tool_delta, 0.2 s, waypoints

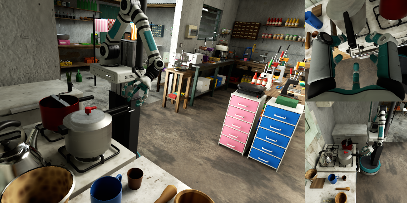R -80 362 930, -51 64 -58, 17 73 66, 84, tips 0 -50 146, 47 -16 147, 30 41 147, -29 41 147, -47 -15 147. Camera 552, 3 37 93, 100 -9 0

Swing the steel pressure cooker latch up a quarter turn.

R497508514500500500501t500499500i500500500m500500500r500500500l500500500
